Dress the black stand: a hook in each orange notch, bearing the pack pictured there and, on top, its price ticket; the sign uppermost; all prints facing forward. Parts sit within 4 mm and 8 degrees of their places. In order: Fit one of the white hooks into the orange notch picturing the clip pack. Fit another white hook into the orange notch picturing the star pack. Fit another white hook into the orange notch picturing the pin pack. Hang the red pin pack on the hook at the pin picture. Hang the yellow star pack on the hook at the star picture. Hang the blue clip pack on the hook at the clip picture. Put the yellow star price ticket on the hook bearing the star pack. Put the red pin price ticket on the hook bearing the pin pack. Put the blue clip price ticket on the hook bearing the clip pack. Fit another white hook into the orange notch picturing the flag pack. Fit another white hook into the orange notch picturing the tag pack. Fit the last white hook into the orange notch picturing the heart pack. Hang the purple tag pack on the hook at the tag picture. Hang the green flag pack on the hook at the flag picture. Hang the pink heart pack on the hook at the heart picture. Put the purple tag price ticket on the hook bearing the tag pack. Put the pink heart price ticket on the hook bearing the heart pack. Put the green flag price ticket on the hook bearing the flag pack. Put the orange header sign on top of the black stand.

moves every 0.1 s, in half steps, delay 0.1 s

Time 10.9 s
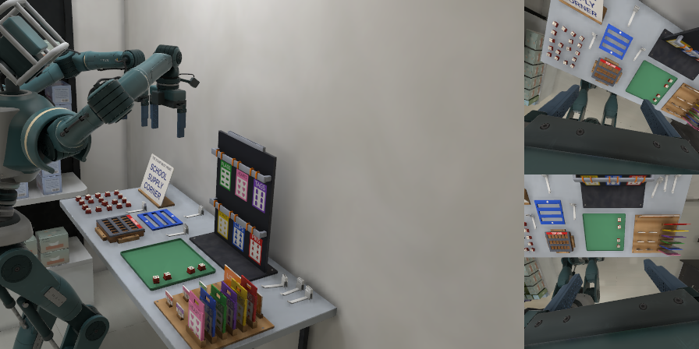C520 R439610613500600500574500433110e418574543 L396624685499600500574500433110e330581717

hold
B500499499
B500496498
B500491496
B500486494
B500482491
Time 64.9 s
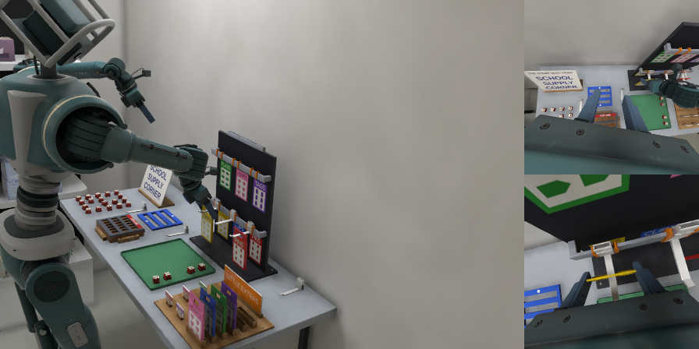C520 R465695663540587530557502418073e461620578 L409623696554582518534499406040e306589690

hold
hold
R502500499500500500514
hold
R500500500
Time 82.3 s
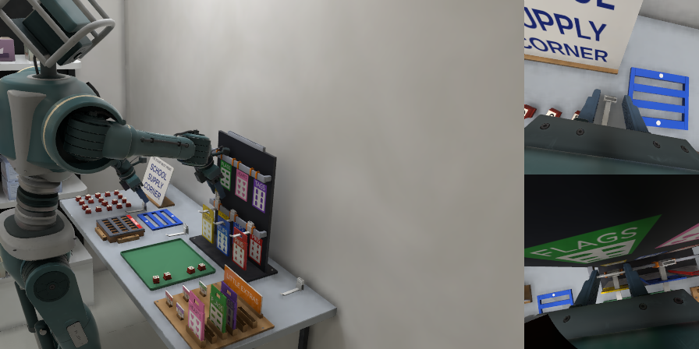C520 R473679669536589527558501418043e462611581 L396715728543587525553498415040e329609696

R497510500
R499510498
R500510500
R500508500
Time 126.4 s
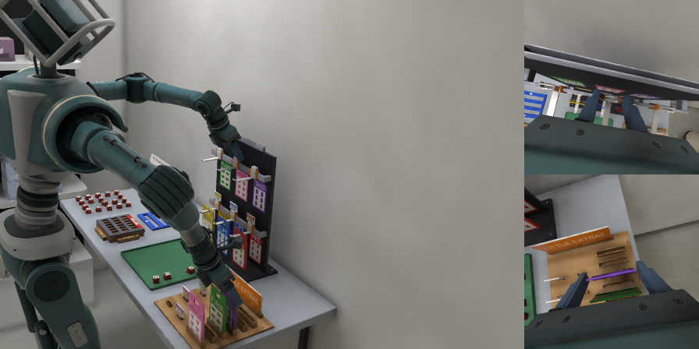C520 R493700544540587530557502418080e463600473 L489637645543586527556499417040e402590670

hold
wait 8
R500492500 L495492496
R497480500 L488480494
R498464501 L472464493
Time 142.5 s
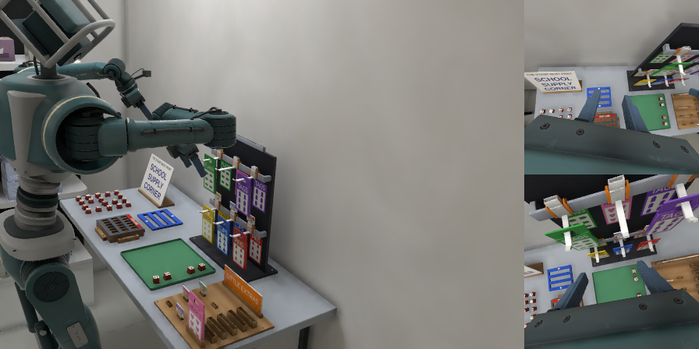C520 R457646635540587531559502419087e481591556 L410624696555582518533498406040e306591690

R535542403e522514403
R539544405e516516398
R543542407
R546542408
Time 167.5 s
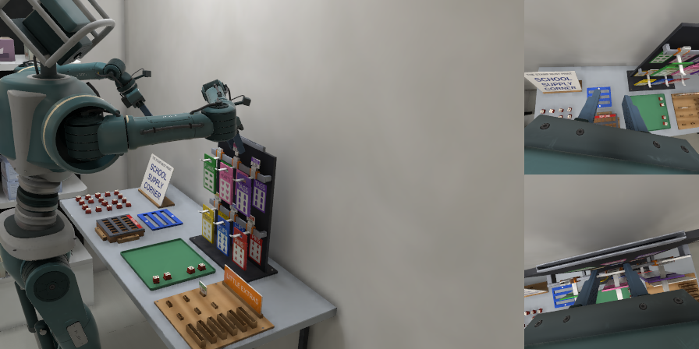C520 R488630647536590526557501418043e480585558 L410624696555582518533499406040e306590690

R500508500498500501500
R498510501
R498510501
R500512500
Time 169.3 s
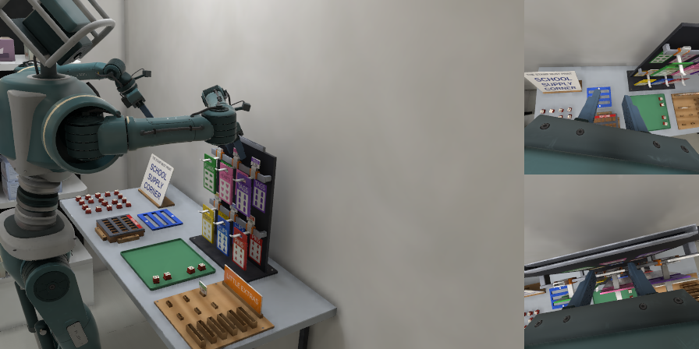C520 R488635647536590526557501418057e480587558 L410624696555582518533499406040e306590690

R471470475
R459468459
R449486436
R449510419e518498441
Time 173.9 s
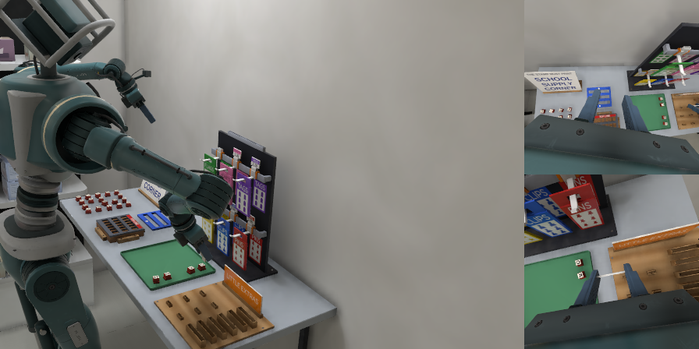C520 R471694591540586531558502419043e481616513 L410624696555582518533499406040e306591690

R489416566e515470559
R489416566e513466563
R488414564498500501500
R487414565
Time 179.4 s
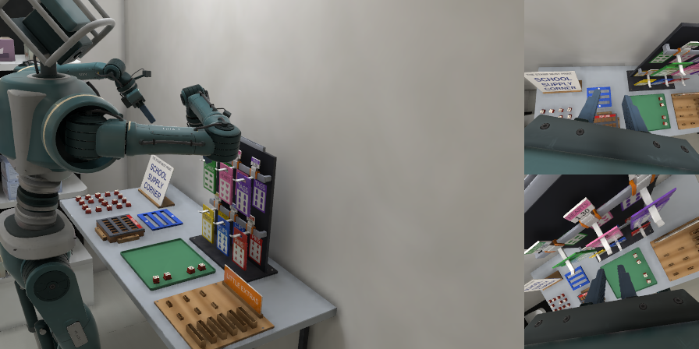C520 R466636630517596524529518406022e483596547 L410624696555582518533498406040e306590690

R518540444503526528500
R519538448503528528500e504524429
R518540451503528528500
R519538453503526528500
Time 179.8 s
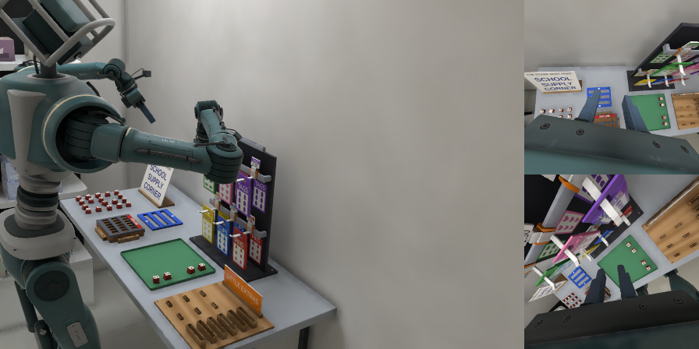C520 R469644620504597525509525403022e485604532 L410624696555582518533498406040e306590690

R521540454503526528500
R522540456505528526500
R521542459505528526500
R523540460505526529500
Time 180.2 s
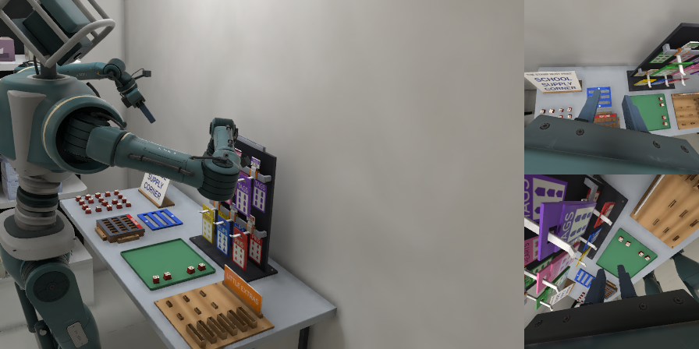C520 R474653609488595529481527405022e483609517 L410624696555582518533498406040e306591690

R525542461505526529500
R528542461505526526500
R528544461505528526500
R529546463505528526500
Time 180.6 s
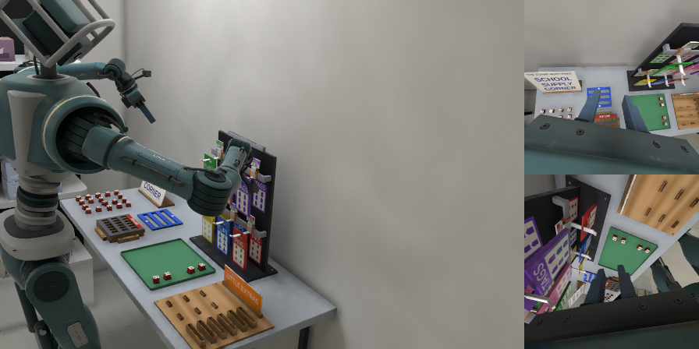C520 R479662600475590536458523412022e480613506 L410624696555582518533498406040e306591690

R531548464503526528500
R532552463503526528500
R535554461505526526500
R539560458505526526500
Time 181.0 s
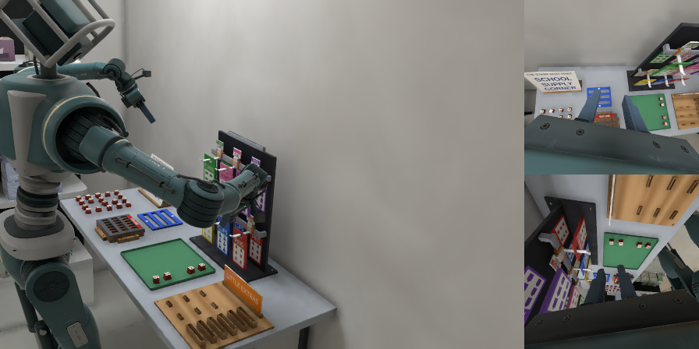C520 R485671593466584543440516422022e476616499 L410624696555582518533498406040e306591690

R543566457505526526500
R545576456504524525500
R543586457503522520500
R537594462502514513500e493538528
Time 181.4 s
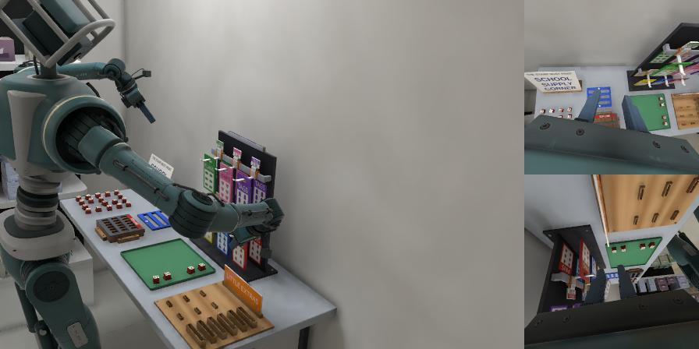C520 R493684584460574553424505435022e473622497 L410624696555582518533499406040e306591690

R528596471499506506500
R517586482
R505572494
R500552497
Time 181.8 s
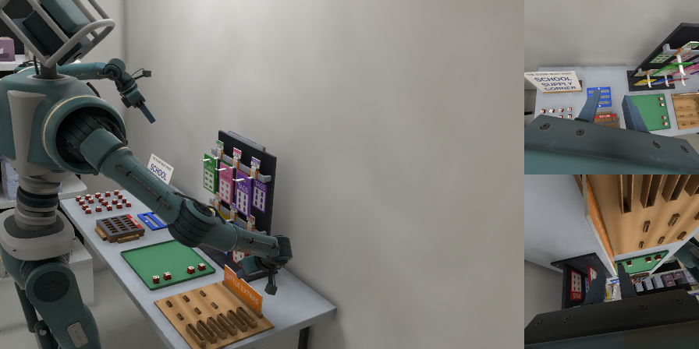C520 R500706577458570557419498442022e471630504 L410624696555582518533499406040e306591690

R499536498
R500518500
hold
hold
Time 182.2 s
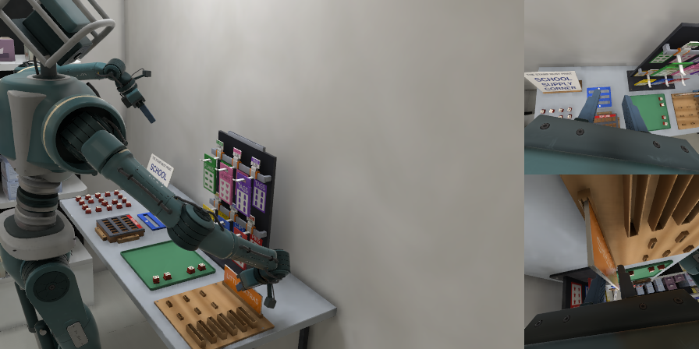C520 R500714577458570557419498442022e470635509 L410624696555582518533499406040e306591690

hold
R502500499500500500478
hold
hold
hold
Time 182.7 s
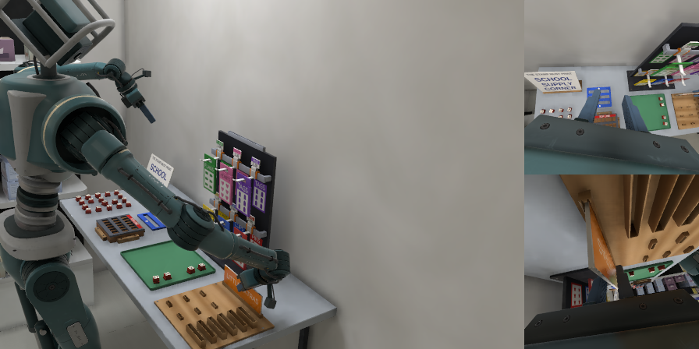C520 R500714577458571557418498442017e470635509 L410624696555582518533499406040e306591690

hold
hold
hold
hold
R500488500
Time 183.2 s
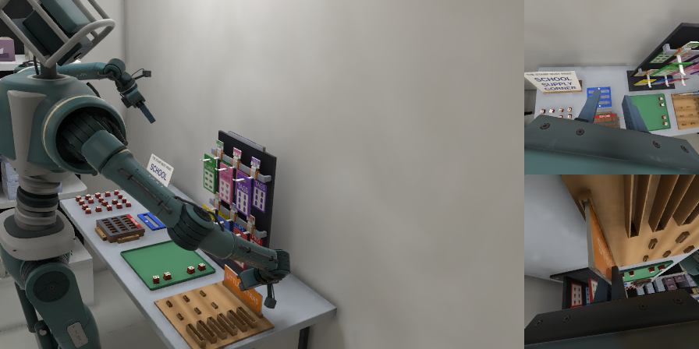C520 R500714577458571557419498442003e470635509 L410624696555582518533499406040e306591690

R500476500
R501458502
R498442504
R491420512
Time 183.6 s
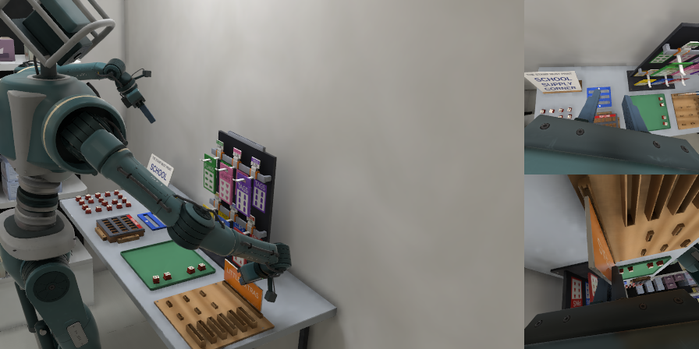C520 R500708577458571557418499442003e471632506 L410624696555582518533499406040e306591690

R484406519e510452460
R479400526e511450464
R476398531
R475400534
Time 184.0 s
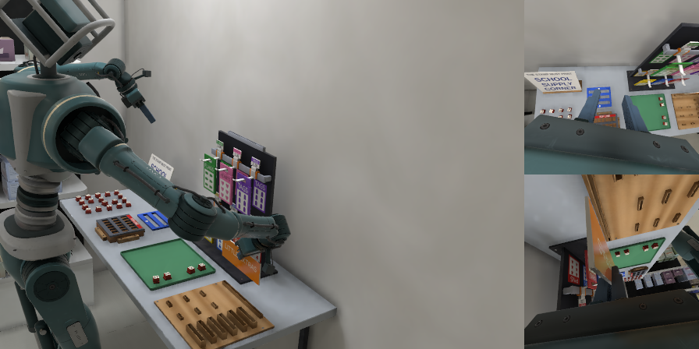C520 R497688581459571557418499442003e473623498 L410624696555582518533499406040e306590690

R477398535
R475398534
R477398535
R481398537
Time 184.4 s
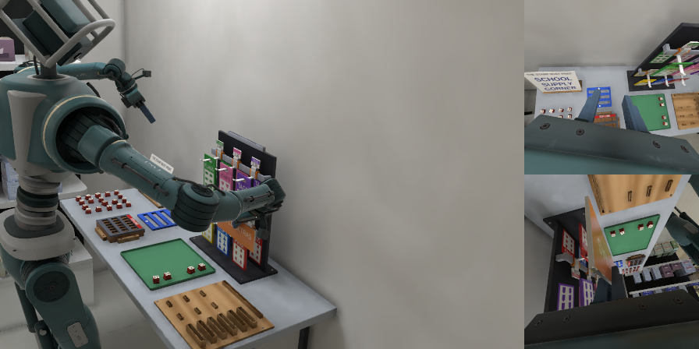C520 R492666588459571557418499442003e474616494 L410624696555582518533499406040e306591690

R482400539
R483400540e518468521
R485400544
R488402547
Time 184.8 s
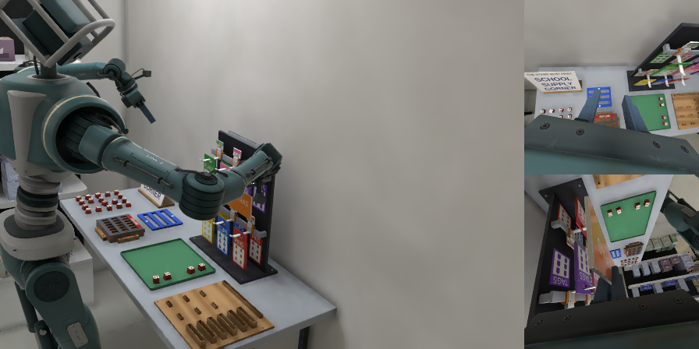C520 R489647596459571557419499442003e477610497 L410624696555582518533499406040e306590690

R489404548
R493406553
R496408558
R498410564
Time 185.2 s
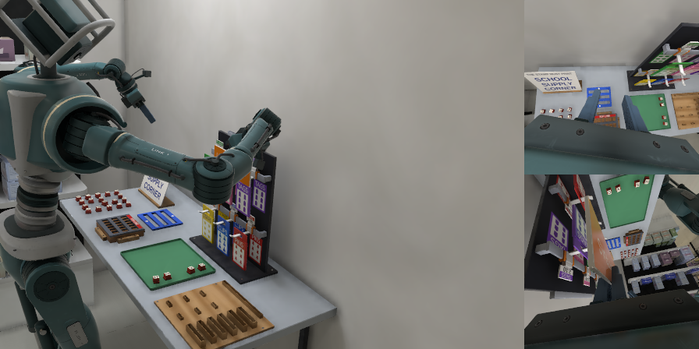C520 R487627606459571557419499442003e482605506 L410624696555582518533499406040e306590690

R501414567
R504420575
R509428581
R515440589
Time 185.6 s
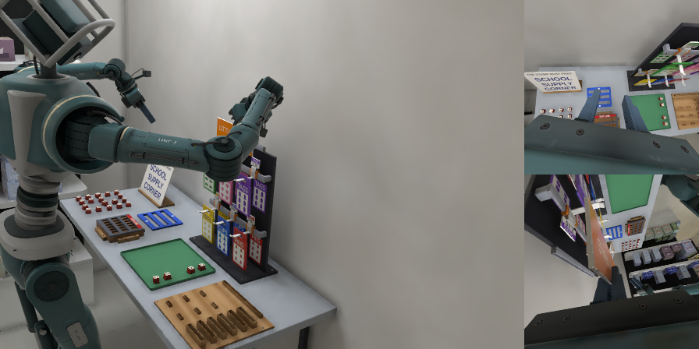C520 R487607622458571556419498442003e486597523 L410624696555582518533499406040e306590690

R521454594
R525478596e481460604
R527502592e474468602
R524528572e475490576
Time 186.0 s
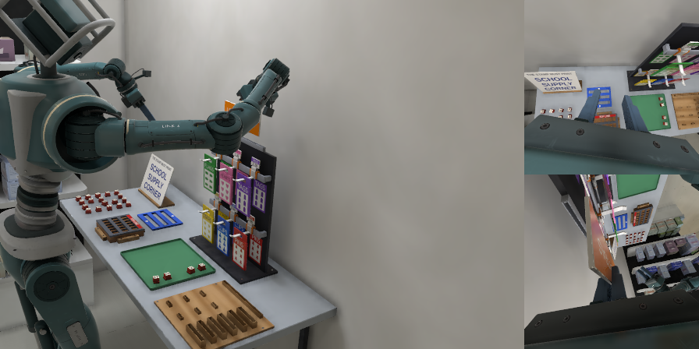C520 R491599642458571556419498441003e484589546 L410624696555582518533499406040e306590690

R518544547e483504548
R511544522e494514519
R505532506
R502516499
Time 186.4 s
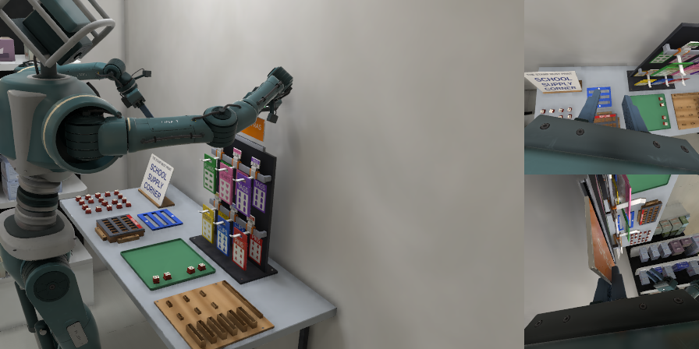C520 R494607651458571556419498442003e480588557 L410623697555582518533499406040e306590690

R502506499
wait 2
R500500500
R500504500
R498506501
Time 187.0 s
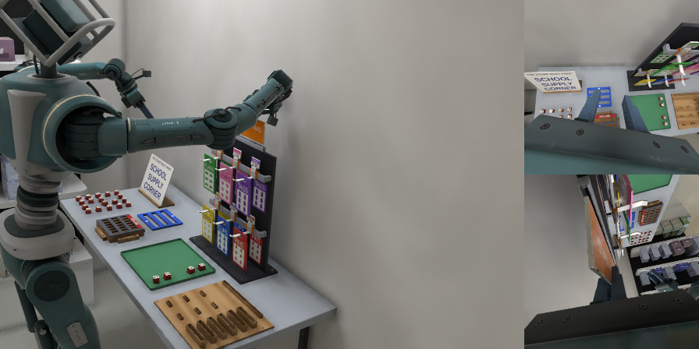C520 R494608651458571557419498442003e480589557 L410624696555582518533499406040e306590690

R500510500
R500510500
R500510500
R500510500
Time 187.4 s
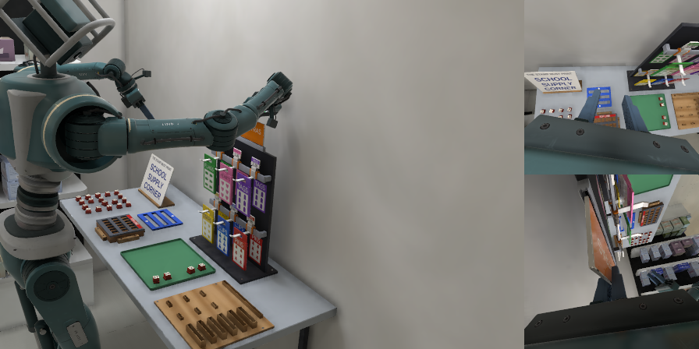C520 R494610651458571557419498442003e481590557 L410624696555582518533499406040e306590690

R500512500
R500514500
R500512500
R500510500
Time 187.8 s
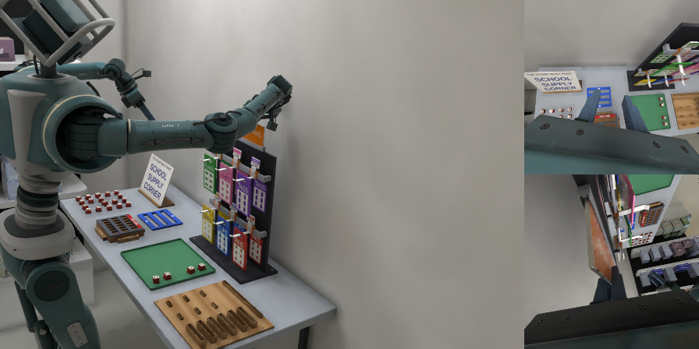C520 R494612651458571557419498442003e481592556 L410624696555582518533499406040e306590690

R500506500
hold
hold
R500500500500500500519
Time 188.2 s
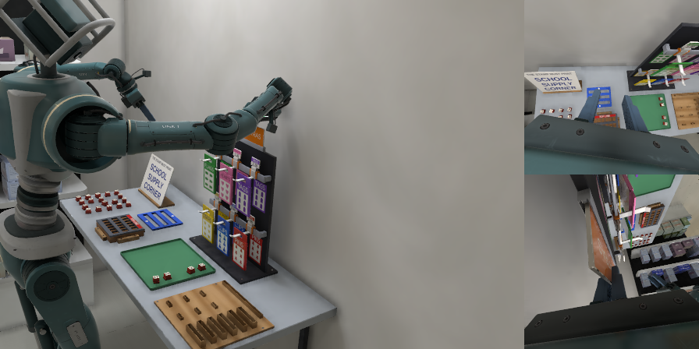C520 R494614651458571557419498442003e481593556 L410624696555582518533499406040e306590690

hold
hold
hold
hold
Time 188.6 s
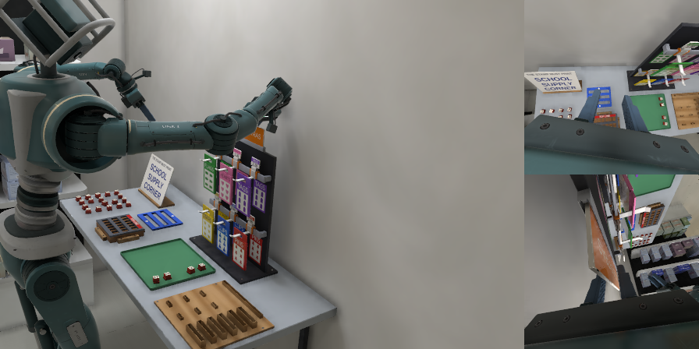C520 R494614651458571557419498442022e481593556 L410624696555582518533499406040e306590690

hold
R500490500
R500476500
R497456500
R495444496
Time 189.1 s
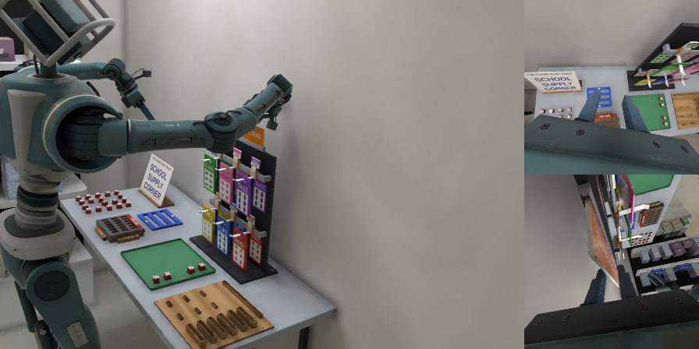C520 R494610651458571557419498442022e481591556 L410624696555582518533499406040e306590690

R484440482
R468446464
R451466445
R435490431e525520411
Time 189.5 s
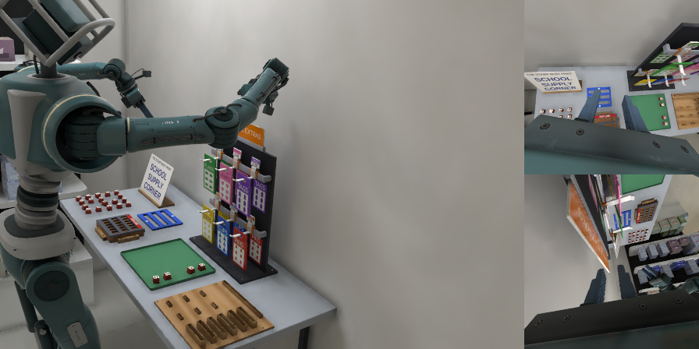C520 R491600647458571557419499442022e482587553 L410624697555582518533498406040e306590690

R431514425e521528402
R431528425
R438532434
R448528444
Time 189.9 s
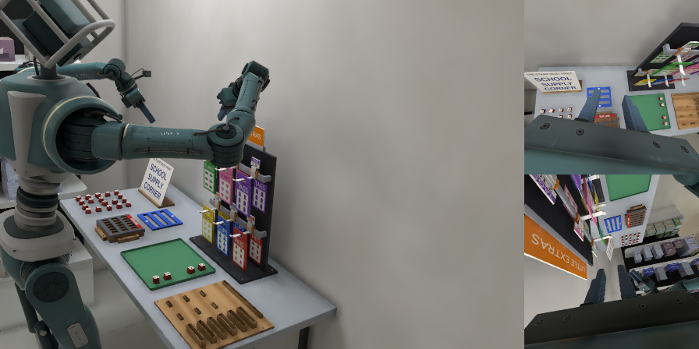C520 R476601630459571557418499442022e486592533 L410624696555582518533498406040e306591690

R463518461
R476510475
hold
R498502497
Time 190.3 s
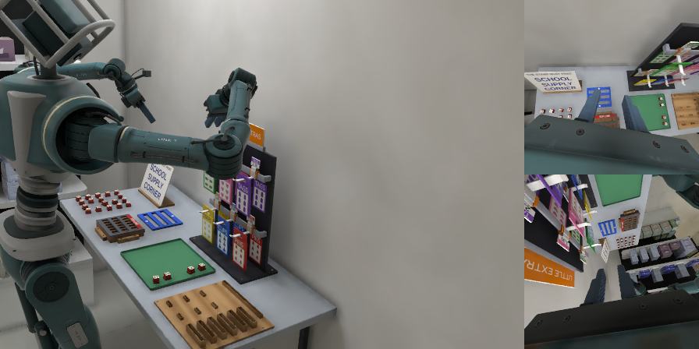C520 R469605623459571557418499442022e486596523 L410624696555582518533499406040e306591690

hold
R500502500499500498500
hold
R498500501
hold
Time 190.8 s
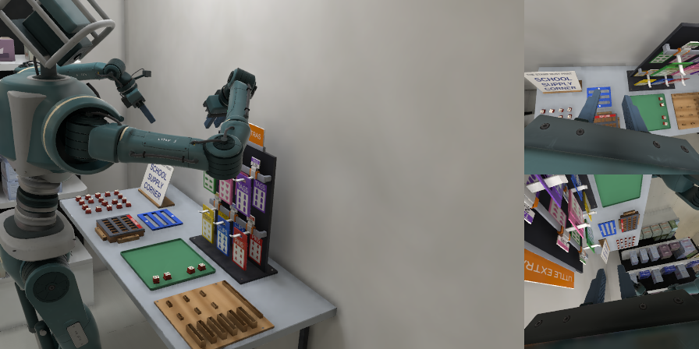C520 R468605623459572557418499442022e486596523 L410624696555582518533499406040e306591690

hold
hold
hold
hold
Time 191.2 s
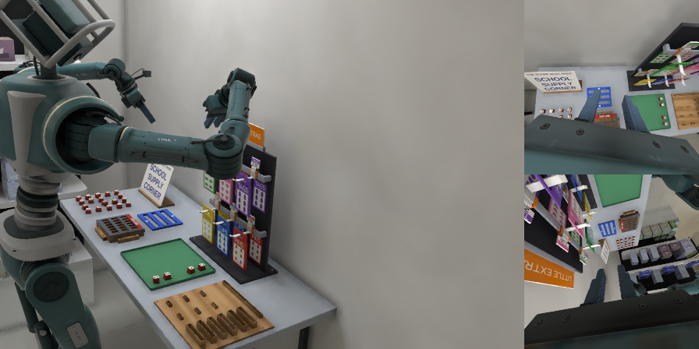C520 R468605623459572557418499442022e486596523 L410624696555582518533499406040e306591690

hold
hold
hold
hold
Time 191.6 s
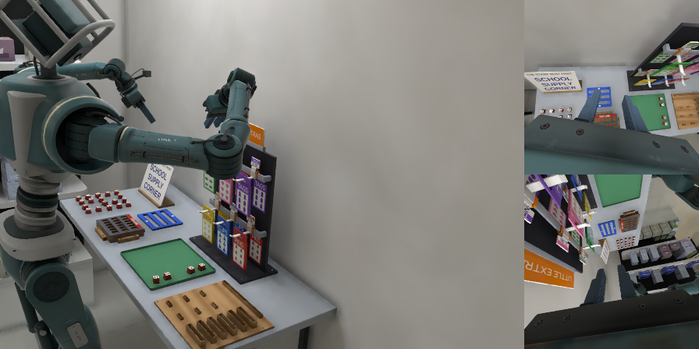C520 R468605623459572557418499442022e486596523 L410624696555582518533499406040e306591690

done
